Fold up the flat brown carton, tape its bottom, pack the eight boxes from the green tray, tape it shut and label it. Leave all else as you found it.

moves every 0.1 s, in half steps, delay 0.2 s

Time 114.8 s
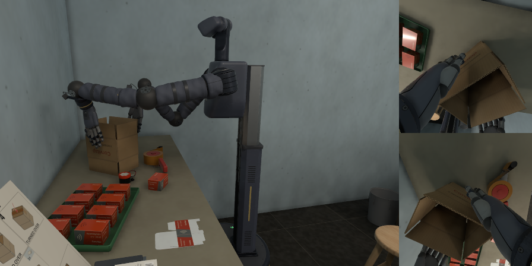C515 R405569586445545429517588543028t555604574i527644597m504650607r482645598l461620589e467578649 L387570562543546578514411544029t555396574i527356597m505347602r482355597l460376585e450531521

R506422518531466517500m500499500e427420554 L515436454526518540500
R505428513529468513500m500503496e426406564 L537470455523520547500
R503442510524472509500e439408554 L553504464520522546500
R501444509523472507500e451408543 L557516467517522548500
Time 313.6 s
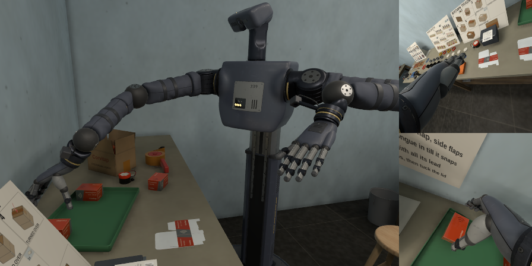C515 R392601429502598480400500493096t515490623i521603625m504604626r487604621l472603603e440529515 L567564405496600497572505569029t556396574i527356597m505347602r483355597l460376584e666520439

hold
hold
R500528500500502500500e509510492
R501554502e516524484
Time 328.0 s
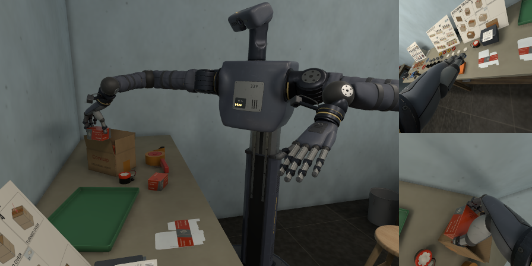C515 R389568542507599515408500540078t515501625i521594626m504594625r487594621l472591608e442517602 L567564405496600497572505569029t556396574i527356597m505347602r483355597l460376584e666520439

R490504626500510500500
R494502577500506500500
R499500526
R499500498
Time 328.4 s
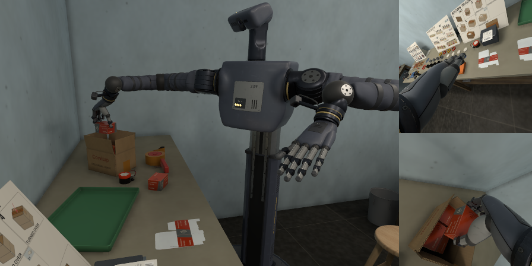C515 R387569571509599514412501548078t515501625i521594626m504594625r487594621l472591608e454522616 L567564405496600497572505569029t556396574i527356597m505347602r483355597l460376584e666520439

hold
hold
hold
R501526502
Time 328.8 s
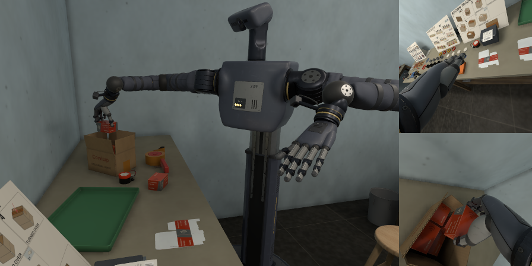C515 R386569571509599515412500548078t515501625i521594626m504594625r487594621l472591608e454522616 L567564405496600497572505569029t556396574i527356597m505347602r483355597l460376584e666520439

R503554498
R511560498499498498500
R522552501497498495500
R536540507495500491500
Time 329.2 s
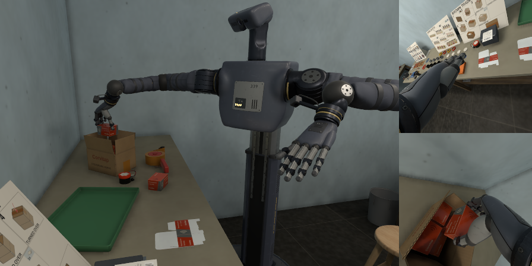C515 R387576571509598515412500548078t515501625i521594626m504594625r487594621l472591608e454521617 L567564405496600497572505569029t556396574i527356597m505347602r483355597l460376584e666520439

R548532507493500488500
R549528504492500486500e521512516
R545530506495500487500
R530530503495500491500
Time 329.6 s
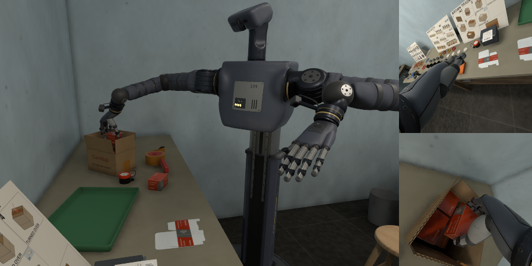C515 R394584572514598512412507547078t515501625i521594626m504594625r487594621l472591608e457521619 L567564405496600497572505569029t556396574i527356597m505347602r483355597l460376584e666520439

R515530503497500495500
R507530500
R503528501
R500524500501500502500
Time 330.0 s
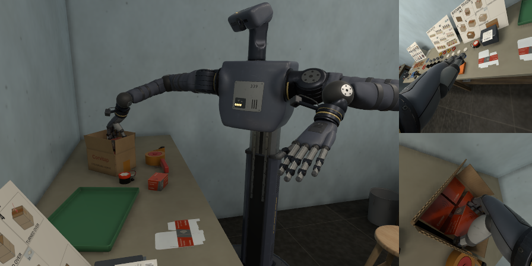C515 R402592573522597508413515547078t515501625i521594626m504594625r487594621l472591608e460522621 L567564405496600497572505569029t556396574i527356597m505347602r483355597l460376584e666520439

R501522497504500507500
R503524498510500517500
R503522498511500523500
R503514498507500517500
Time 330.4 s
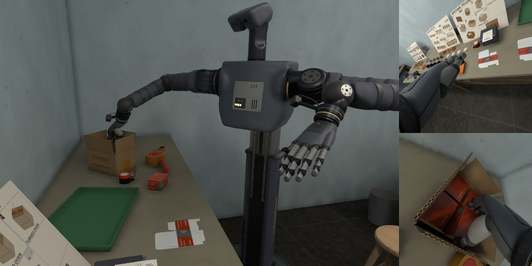C515 R401598573518598510412511547078t514501625i521594626m504594625r487594621l472591608e458521620 L567564405496600497572505569029t556396574i527356597m505347602r483355597l460376584e666520439

hold
Rt501520500i500489501m501493500r500496501
hold
R500500500
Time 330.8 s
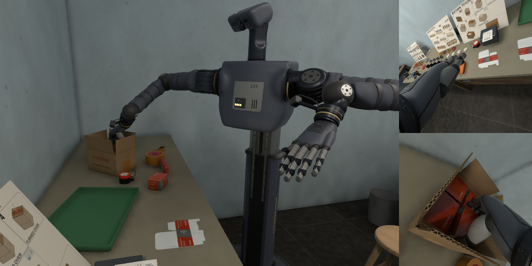C515 R401600573508599515412500547078t514501625i521594626m504594625r487595621l472591608e457521619 L567564405496600497572505569029t556396574i527356597m505347602r483355597l460376584e666520439

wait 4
Rt501520500r500497500
hold
hold
Rt501519500i500489501m500494500l500498501
Rt501509501i500495501m500497500r500499500l500500501
Rt500499500i500501500m500501500r500501500
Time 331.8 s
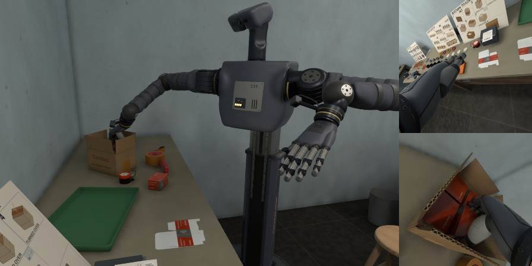C515 R401600573508599515412500547078t515501625i521594626m504594625r487595622l472591608e457521619 L567564405496600497572505569029t556396574i527356597m505347602r483355597l460376584e666520439

Rt500498500i500502500m500502500r500502500l500502499
Rt500497500i500502500m500503500r500503500l500504498
Rt500497500i500502500r500503500l500506498
hold
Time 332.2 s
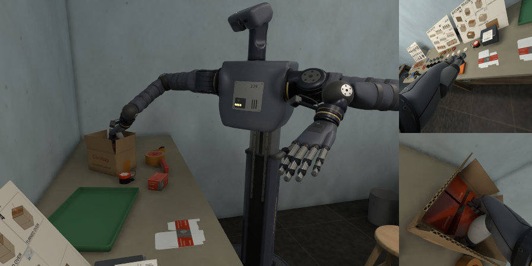C515 R401600573508599515412500547083t514499625i521597626m504597625r487597622l473590609e457521619 L567564405496600497572505569029t556396574i527356597m505347602r483355597l460376584e666520439

Rt500497500i500501500
Rt500496499
hold
Rt501495499i500499500
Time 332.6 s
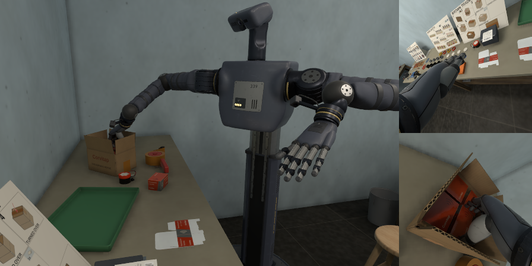C515 R401600573508599515412500547084t514499625i521599625m504598625r487599622l473595607e457521619 L567564405496600497572505569029t556396574i527356597m505347602r483355597l460376584e666520439

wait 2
Rt500496499
R500494500t500490498i500501501m500505500r500505500l500506497
R498478501t501488497i500505500m500506500l500508496
R495460503t501488497i500505499
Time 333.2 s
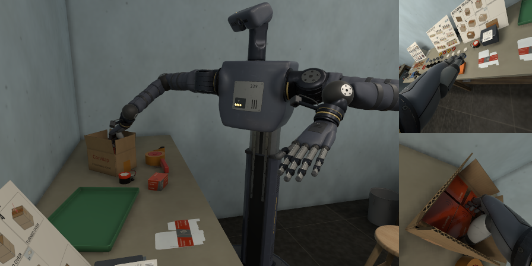C515 R401600573508599515412500547086t515497625i521598626m504598625r487599622l473595607e457521619 L567564405496600497572505569029t556396574i527356597m505347602r483355597l460376584e666520439

R483450510t501492497r501501500l499504498
R468448516
R456444512t500501501
R452438500t499505502
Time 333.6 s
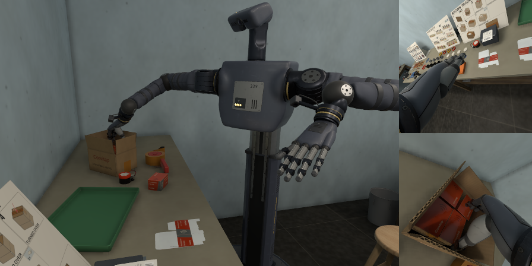C515 R398591574508599515412500547096t516485622i521602625m504604625r487604622l472603603e459521621 L567564405496600497572505569029t556396574i527356597m505347602r483355597l460376584e666520439

R453430483e477504481
R462432471
R480458477
hold
